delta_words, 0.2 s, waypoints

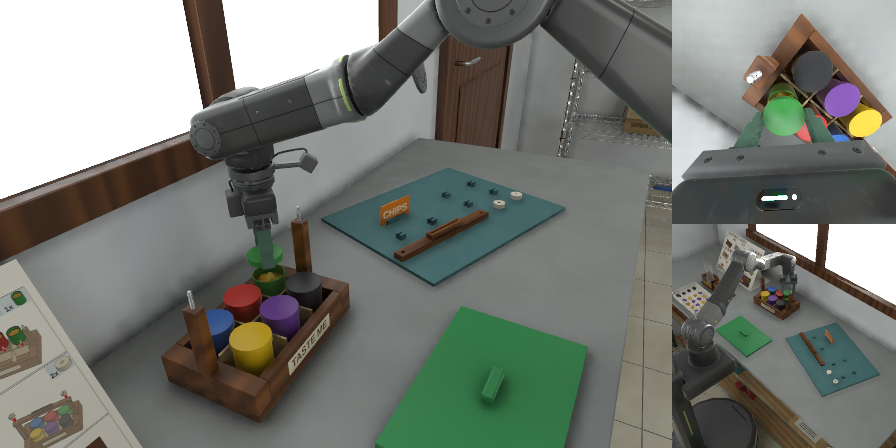R -139 396 647, 1 100 -1, 29 -1 -96, 58. Base. Camera 526, -3 48 88, 100 5 0

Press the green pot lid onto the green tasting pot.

R down 20 tipaway 0 close 10 B500500500
